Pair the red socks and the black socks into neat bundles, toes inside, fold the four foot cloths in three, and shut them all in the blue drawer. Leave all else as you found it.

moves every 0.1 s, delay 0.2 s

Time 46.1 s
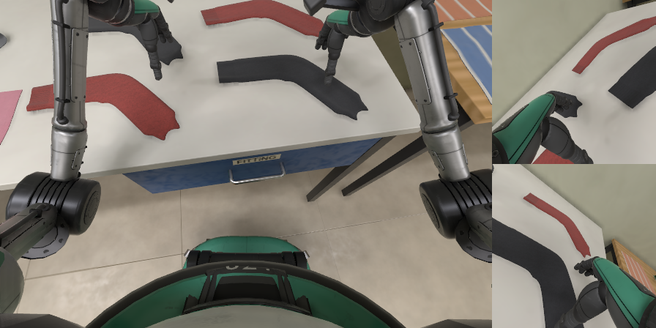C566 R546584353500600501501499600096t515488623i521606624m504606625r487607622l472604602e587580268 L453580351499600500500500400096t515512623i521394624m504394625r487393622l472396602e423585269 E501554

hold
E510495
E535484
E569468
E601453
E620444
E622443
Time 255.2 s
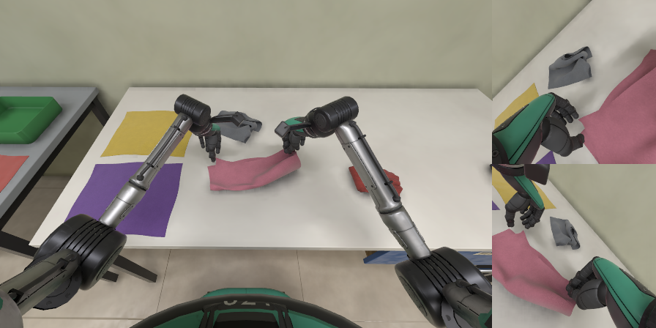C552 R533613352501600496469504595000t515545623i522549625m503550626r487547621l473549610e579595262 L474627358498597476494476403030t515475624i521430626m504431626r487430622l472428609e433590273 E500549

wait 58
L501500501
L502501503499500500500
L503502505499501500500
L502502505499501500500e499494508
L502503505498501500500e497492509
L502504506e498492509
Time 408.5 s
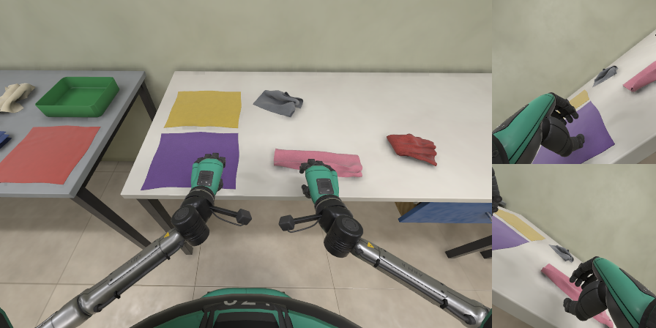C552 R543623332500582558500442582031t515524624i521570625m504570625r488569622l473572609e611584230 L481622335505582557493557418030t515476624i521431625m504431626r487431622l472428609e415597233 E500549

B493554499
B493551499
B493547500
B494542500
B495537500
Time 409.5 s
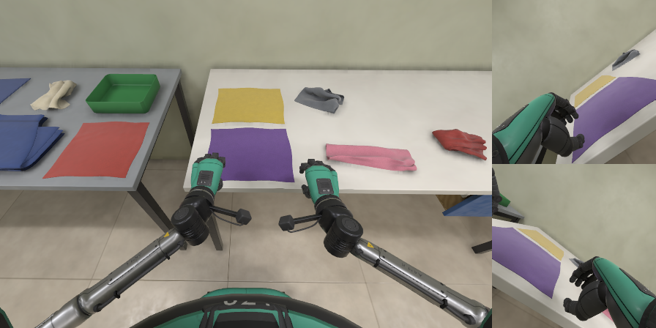C552 R543622332501582558499442582031t515524624i521570625m504570625r488569622l473572609e609584229 L482623335505582557493557418030t515476624i521431625m504431626r487431622l472428609e413597233 E500549

hold
hold
hold
hold
hold
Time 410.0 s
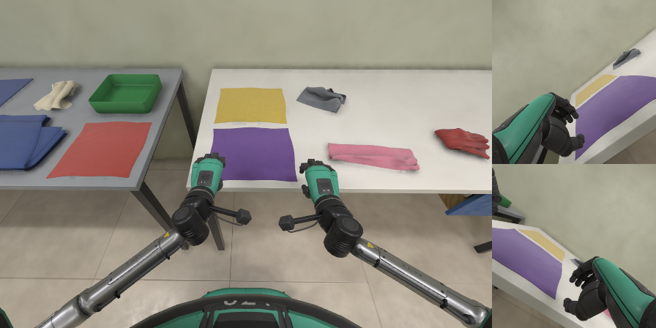C552 R543623332500582558500442582031t515524624i521570625m504570625r488569622l473572609e607584229 L481623335505582557493557418030t515476624i521431625m504431626r487431622l472428609e412597233 E500549

hold
hold
R498500504497500500500t500496500i500504500m500504500r500505500l500504500 L497501503497499500500t500504500i500496500m500496500r500496500l500497500
R496501508494500500500t500495500i500505500m500505500l500505500 L493502505494498500500t500505500i500495500m500495500r500494500l500495500
R494501512491500500500r500504500 L489503507491498501500
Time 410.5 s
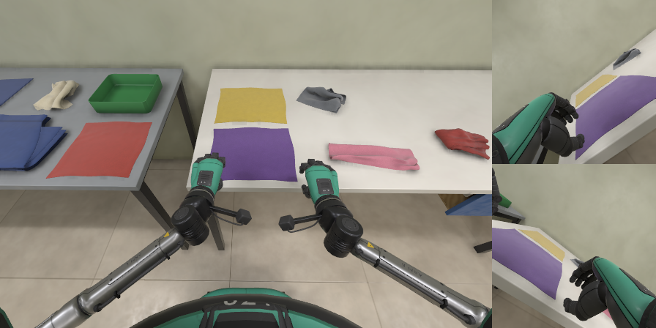C552 R542623333500583556500444583032t515523624i521570625m504571625r488571622l473573609e607585230 L481623335505583556494556418032t515477624i521430625m504430626r487430622l472427609e412597233 E500549

R493503513489500500500 L488503508489498501500
R493503513487500500500 L488504509487497501500
R493504513486500500500 L489505509486496500500
R494504513486500500500 L492506508486496500500
R495505511485499500500 L494506507485496501500
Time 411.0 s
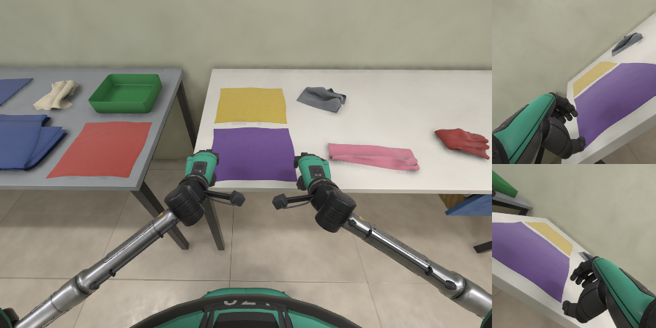C552 R539625339500592538500462592041t515519624i521574625m504575625r487575622l473577609e604587240 L475626339502592538498538408040t515481624i521426625m504426626r487425622l472423609e411596240 E500549

R497506509484499500500 L497507506484498501500
R498507508484500500500 L499508505484499500500
R498507506485500500500 L500508504485500500500
R498508505486500500500 L500508503485500500500e506497520
R499508504487500500500 L500507503486500500500
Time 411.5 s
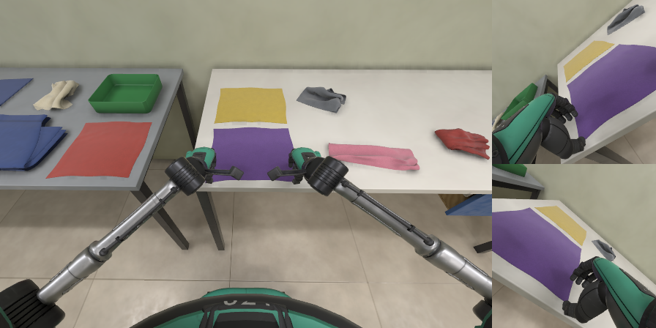C552 R537629342500599511499489599041t515519624i521574625m504575625r487575622l473577609e599588252 L473630341500599511501511401040t515481624i521426625m504426626r487425622l472423609e415596250 E500549

R500507504488500500500 L500507503488500500500
R500506503490500500500e494497514 L500506502490500500500
R500505502492500500500 L500505501492500500500
R500503500
L500501500
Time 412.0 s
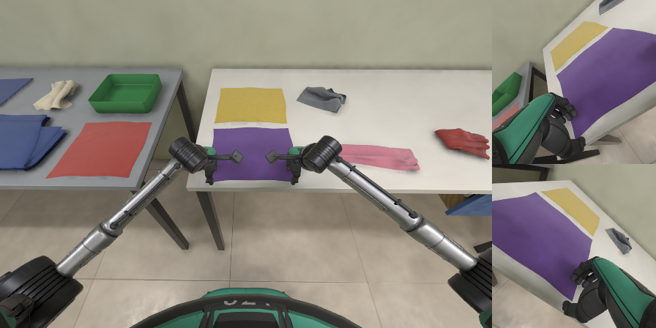C552 R537633343500600491499509600041t515519624i521574625m504575625r487575622l473577609e595588260 L473634341500600490501490400040t515481624i521426625m504426626r487425622l472423609e419595257 E500549

R500499500500500500500
hold
R500500500
R500503500 L500502500
R500505500 L500504500
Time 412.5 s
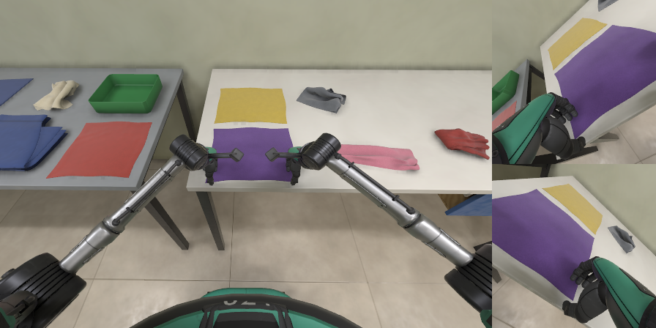C552 R537633343500599490499510599041t515519624i521574625m504575625r487575622l473577609e595588260 L473634341500599490501490401040t515481624i521426625m504426626r487425622l472423609e419595258 E500549

R500505500 L500506500
R500505499 L500505500
L500503500
L500502499
hold
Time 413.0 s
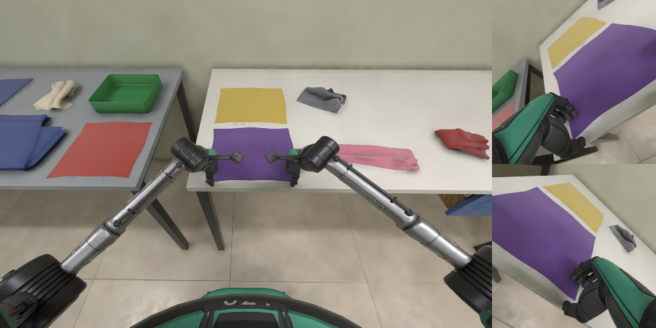C552 R537635343500600490499510600040t515519624i521574625m504575625r487575622l473577609e594588260 L473636342500599490501490401040t515481624i521426625m504426625r487425622l472423609e419595257 E500549

hold
R500501493500500500500 L500502494
R500501485501500500500 L500502487501500500500
R500502480502500500500 L499502482502500500500
R500502479503500500500 L500502482502500500500
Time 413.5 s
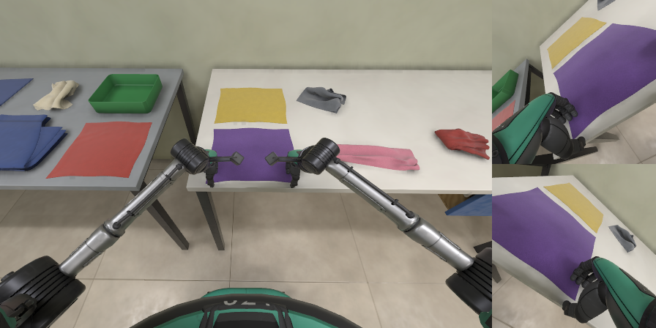C552 R537635340500600492499508600041t515519624i521575625m504575625r487575622l473577609e596588257 L473636338500600492501492400040t515481624i521426625m504426625r487425622l472423609e418596255 E500549

R501502481504500500500 L499503484503500500500m501499500
R501502485505500500500i501499500 L500503487505500500500
R500503488507500500500 L500504489507500500500
R500503490509500500500 L499504490509500500500
R500503492510500500500 L499504491511500500500m500501500
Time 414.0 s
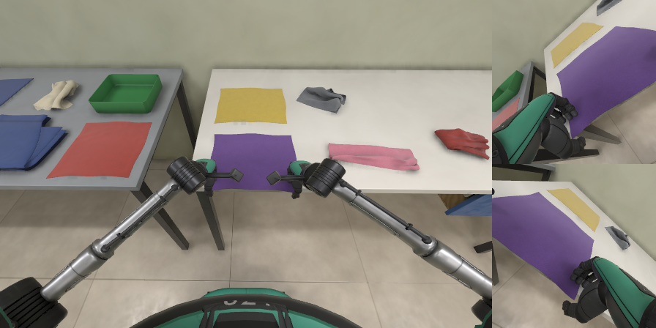C552 R537636332500600501499499600041t515519624i522574625m504575625r487575622l473577609e600588249 L473637332500600500501500400041t515481624i521425625m505425625r487425622l472423609e414597247 E500549

R500504493511500500500m499499500 L500505493511500500500i501500500
R500504495512500500500i499500500 L500505495512500500500m499501500
R500504496513500500500m500499501 L500505495512500500500
R500504496513501500500m500499501 L499505496513500500500i500500501m499502501
R500503496513501500500e501501485 L499505496513500500500i499500500
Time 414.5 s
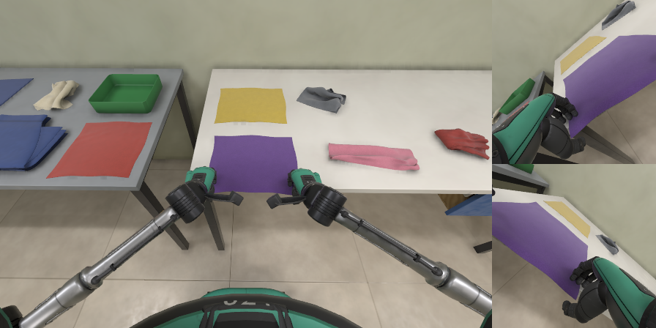C552 R537637330500597524499476597041t515519624i521574625m504575626r487575622l473577609e602588240 L473638330500597523501523403041t515481624i522425625m504424625r487425622l472423609e411597237 E500549

R500504497513500500500 L499505497513499501500e499500485
R500504499514500500500 L499505498513499500500
R500504499514500501500 L499505499514500500500
R500503500514500501500 L499504499514500500500m500502499
R500503500514500500500m500500499 L500504499514500500500
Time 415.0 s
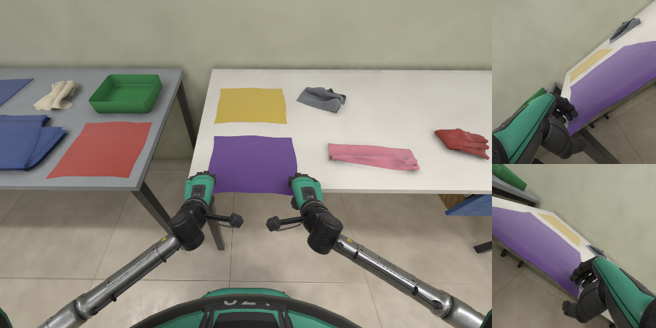C552 R537639330500590544500456590040t515519624i521574625m504574626r487575622l473577609e602590232 L473640330500590544501544410041t515481624i521425625m504425626r487425622l472423609e411597229 E500549

R499503500514500500500 L500504500514500500500
R499503500513500500500 L500504500513500500500
R500503500513500500500 L500503500513500500500m500499500
R500503500513500500500 L500503500513500500500
R500504500512500500500 L500503501512500500500
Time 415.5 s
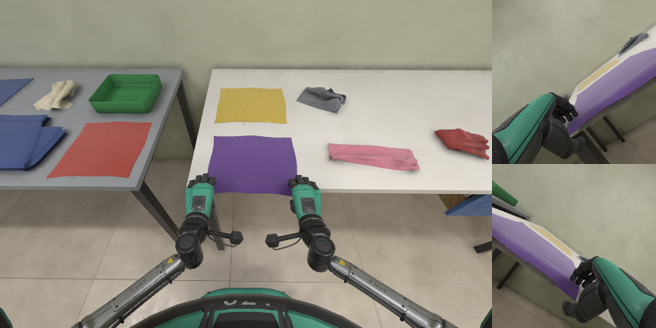C552 R537640330500576564499436576040t515519624i521574625m504574625r487575622l473577609e598592226 L473641330500577564500564423040t515481624i521425625m504427625r487425622l472423609e414598223 E500549

R500503501511500500500 L500503501511500500500
R500503501511500500500 L500503501511500500500
R500503501510500500500 L500503501510500500500
R500502501510500500500 L501502501509500500500
R500502501509500500500 L500502501509500500500
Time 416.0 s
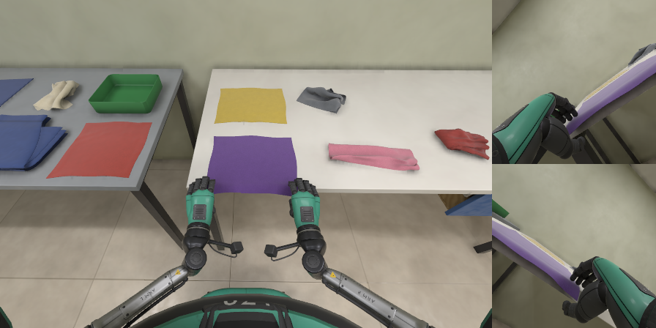C552 R537641331500562579499421562040t515519624i521574625m504574625r487575622l473577609e595594226 L473642331500562579500579438040t515481624i521425625m504426625r487425622l472423609e416599225 E500549

R500502501507500500500 L500502501508500500500
R500502501506500500500 L500501501507500500500
R500501501506500500500 L501501500505500500500
L500501500503500500500
R500500500
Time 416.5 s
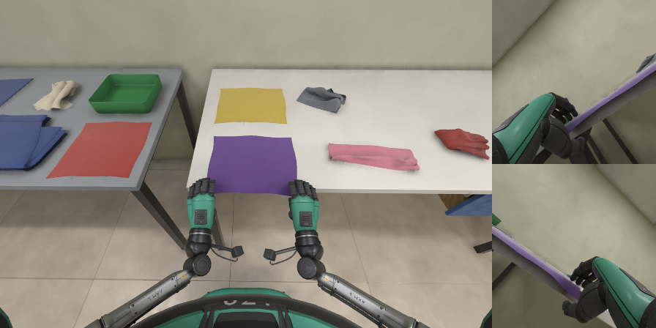C552 R537642332500550586499414550040t515519624i521574625m504574625r487575622l473577609e592596229 L473643332500551586500586449040t515481624i521425625m504426625r487425622l472423609e418600228 E500549

hold
hold
R500498499t500505500i500495500m500496500r500494500l500494500 L500498499t500495500i500505500m500505500r500505500l500505500
R499497499 L500497499
R499496499i500495500m500496500r500494500l500495500 L500496498i500505500m500505500r500505500l500505500
R499496498t500504500i500495500m500496500r500494500l500495500 L500496498t500496500i500505500m500505500r500506500l500505500
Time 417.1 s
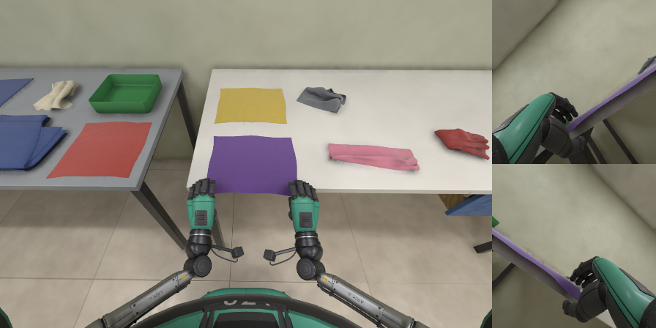C552 R537641332499550587499413550033t515523624i521570625m504571625r487570622l473572609e592596229 L473642331500550587500587450033t515477624i521429625m504430625r487428622l472427609e417600228 E500549

R500496498i500495500m500496500r500494500l500495500 L500496498i500505500m500505500r500506500l500505500
R500497498t500504500i500495500m500496500r500494500l500495500 L500496498t500496500i500505500m500505500r500506500l500505500
R499497499t500504500i500495500m500496500r500494500l500495500 L500496498t500496500i500505500m500505500r500506500l500505500
R499496499t500504500i500495500m500496500r500494500l500496500 L500497498t500496500i500505500m500505500r500506500l500505500
R499496499t500504500i500495500m500496500r500494500l500496500 L500496498t500496500i500505500m500505500r500506500l500505500
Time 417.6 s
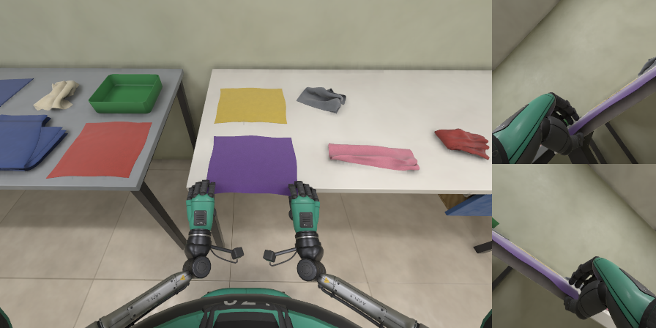C552 R536639331499550587499413550021t515528624i521563625m504565625r487561622l473565609e593596228 L473640330500550587500587450020t515472624i521437625m504437625r487437622l472434609e416600227 E500549

R500496498t500504500i500495500m500495500r500494500l500496500 L500496498t500496500i500505500m500505500r500506500l500505500
R500496498t500504500i500495500m500495500r500494500l500496500 L500496498t500496500i500505500m500505500r500506500l500505500
R499496499t500504500i500495500m500495500r500494499l500496500 L500497498t500495500i500505500m500505500r500506500l500505500
Rt500505500i500494500m500495500r500494499l500496500 L500498499t500495500i500506500m500505500r501506500l500506500
Rt500505500i500494500m500495500l500496500 Lt500495500i500506500m500505500r501506500l500506500
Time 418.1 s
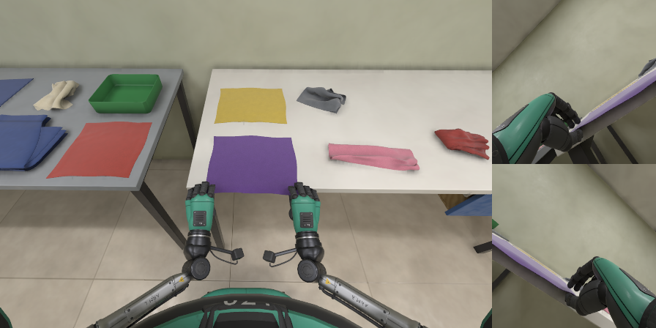C552 R536637330499550587499413550008t515534624i521555626m504557625r487551622l473558609e594595227 L473639329500550587500587450006t515466624i521444626m504445625r487447622l472443609e416599226 E500549

Rt500505500i500494499m500495500l500495500 Lt500495500i500506499m500505500l500506500
Rt500505500i500495498m500495500l500495500 Lt500495500i500506499m500505500l501505500
Rt500506500m500495500l500495500 Lt500493500
Rt500507500m500495500 Lt500494499i500503499m500502499
Rt500510497i499496499m501497499 Lt502480493i499511496m501506497
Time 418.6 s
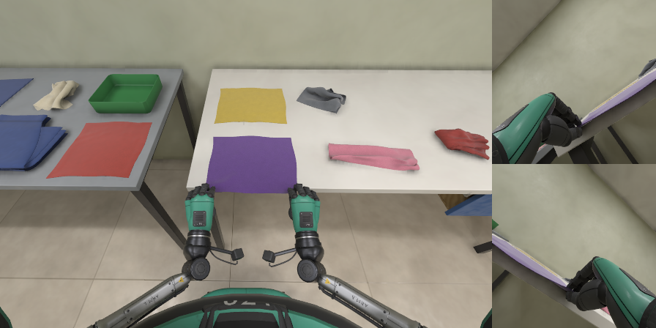C552 R536637330499550587499413550000t515538625i521550625m503551626r487547621l473551609e594595227 L473638329500550587500587450000t515463626i521450626m504451626r488453622l473451610e416599226 E500549

Rt502525489i498487495m501493496 Lt504467484i498519491m501511494
Rt504538480i497478490m501489493 Lt505458476i497524488m502513493
Rt505541477i498476488m501488493
hold
Lt505463479
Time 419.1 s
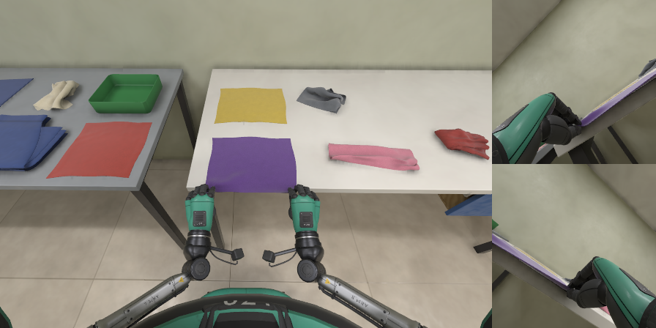C552 R536637330499550587499413550000t516542625i521550626m503546624r487547621l473549609e594595227 L473638329500550587500587450000t515458624i521449626m502453625r488453622l473451609e416599226 E500549

hold
hold
hold
hold
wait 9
Li497526487
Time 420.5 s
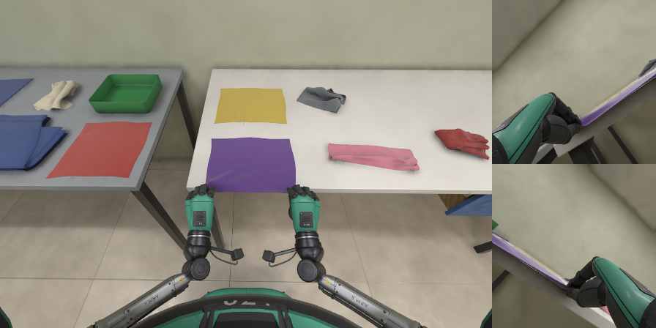C552 R536637330499550587499413550000t517543625i522551626m507547625r487547621l473549609e594595227 L473638329500550587500587450000t515455623i521448626m502452626r488453622l473451609e416599226 E500549

hold
hold
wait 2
R501497500498500500500 L499496501497500500500
R501493501495500500500 L500493502495500500500
R500491502493501500500 L500491502493499500500
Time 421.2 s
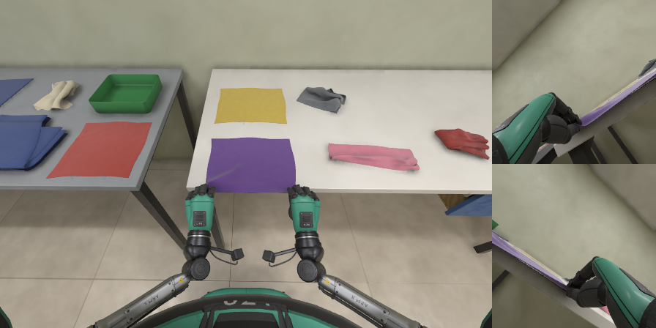C552 R536637330499551586499414551000t517543625i522551626m507547625r487547621l473549609e594595227 L473638329500551586500586449000t515454623i522448626m502452626r488453622l473451609e415599226 E500549

R499490502492500500500 L500490502492499500500
R500489502491500500500 L500489503491500500500
R501489503490500500500 L500489503490501500500
R500489504489500500500 L500489505489500500500
R500489506489500500500 L500489506489500500500
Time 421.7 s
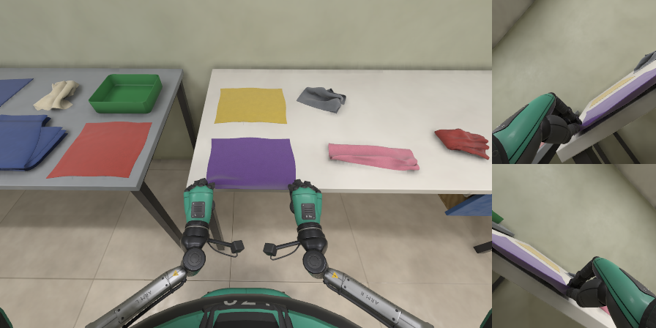C552 R536632331500563577500423563000t517543625i522551626m507547625r487547621l473549609e597593224 L473633330500564577500577436000t515454623i522448626m502453626r488453622l473451609e414598222 E500549

R500489507488500500500 L500489507488500500500
R500489509487500500500e506497511 L500490508487500500500
R500490509486500500500e507497516 L500490509487500500500
R500491510486500500500 L500491510486500500500
R500492510486500500500 L500491510485500500500
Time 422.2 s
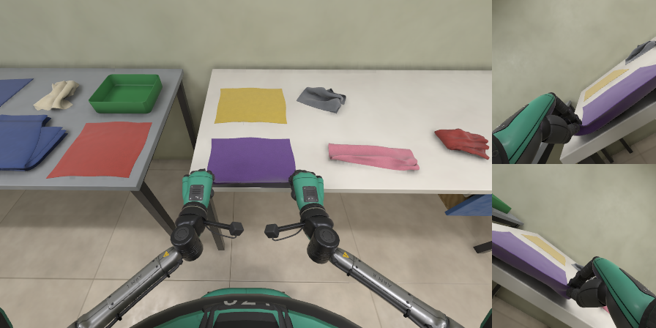C552 R536627335500580559500441580000t517543624i522551626m507547625r487547621l473549609e599591228 L473628334500580559500559420000t514454623i522448626m502453626r488453622l473451609e414598224 E500549

R500492511485500500500 L501492511485500500500
R500493511484500500500 L501493511485500500500
R500494512484499500500 L500493512484500500500e501498530
R500494513484499500500 L500493513484500499500e502497532
R500495514484500500500 L500494513484500499500
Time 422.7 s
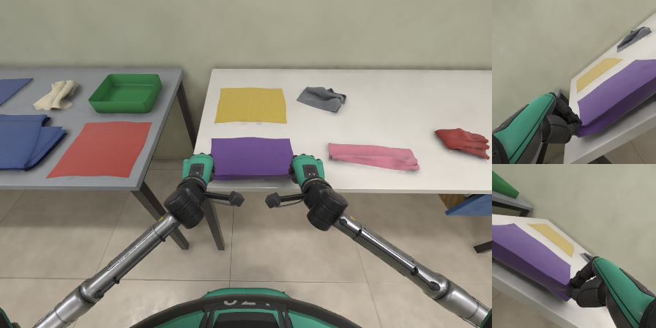C552 R536624340500593536499464593000t517543624i522551626m507547625r487547621l473549609e600590240 L473625339499594535501535406000t514453623i522448626m502453626r488453622l473451609e414598237 E500549

R500496514484500500500 L501496513484500500500
R500497514485500500500 L500497514484500500500
R500498514485500500500 L501498514485501500500
R500500514485500500500 L500499514485501500500
R500501514485500500500 L500501514485500500500
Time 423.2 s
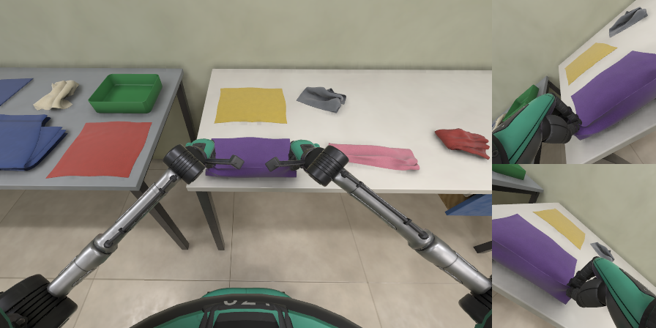C552 R536623346500600508499492600000t517543624i522551626m507547625r487547621l473549609e595589255 L474624345500600508500508400000t514452622i522447626m502453626r488453622l473451609e419597253 E500549

R500503514486500500500 L500502514486500500500
R500503514486500500500 L501503514487500500500
R500504514487500500500 L501504513487500500500
R500505513488500500500 L500505513487500500500
R500506512488500500500 L500505512488500500500
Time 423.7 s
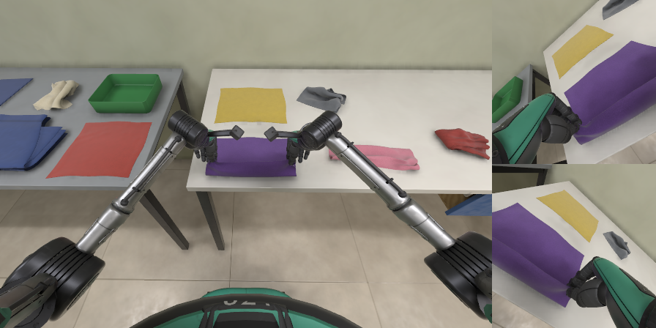C552 R536625353500599483499517598000t517543624i522552626m507547625r487547621l473549609e587587268 L473626352500598482500482402000t515452622i522447626m502453626r488453622l473451609e426593267 E500549

R500507511489500500500 L500507511490500500500
R500509511490500500500 L501509510490500500500
R500510510491500499500 L500510510491500500500e509488518
R500510509492500499500 L500510509492500500500e506487517
R500509508494500500500 L500510508493500500500e505488515
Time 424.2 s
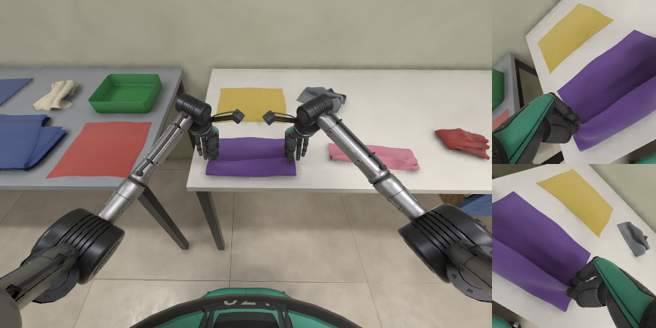C552 R536629357500594465499535594000t517543624i522552626m507547625r487547621l473549609e579584278 L473630357500594465501465406000t515452622i522447626m502453626r488453622l473451609e433587277 E500549

R500508507495500500500 L500508506495500500500e505489512
R501505504497500500500 L500504504497500500500e502493507
R500501501
hold
hold
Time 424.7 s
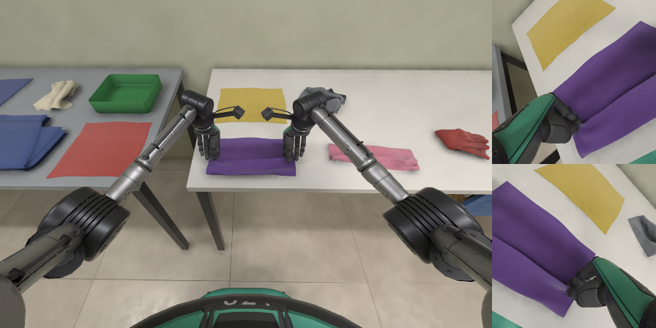C552 R536632359500591458499542591000t517543624i522552626m507547625r487547621l473549609e575582282 L474633359500590457500457410000t515452622i522447626m502453626r488453622l473451609e435583282 E500549

hold
hold
hold
hold
hold
hold
